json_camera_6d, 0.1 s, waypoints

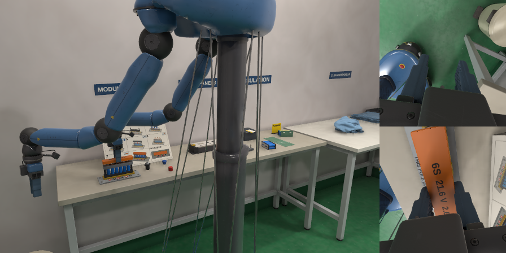R -399 177 1474, 1 97 25, -46 -22 86, 33. L -616 261 1071, 1 99 13, -63 -9 77, 40. Base. Camera 645, -1 -97 -25
{"right": {"position": [-0.399, 0.177, 1.474], "rotation": [-0.890, 0.121, -0.440, -0.456, -0.218, 0.863], "gripper": 0.033}, "left": {"position": [-0.616, 0.261, 1.071], "rotation": [-0.774, 0.096, -0.625, -0.632, -0.095, 0.769], "gripper": 0.040}, "base": [0.000, 0.000, 0.000]}

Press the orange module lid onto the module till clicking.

{"right": {"position": [-0.398, 0.177, 1.474], "rotation": [-0.890, 0.121, -0.439, -0.456, -0.218, 0.863], "gripper": 0.023}, "left": {"position": [-0.617, 0.262, 1.070], "rotation": [-0.775, 0.097, -0.625, -0.632, -0.096, 0.769], "gripper": 0.040}, "base": [0.000, 0.001, 0.000]}
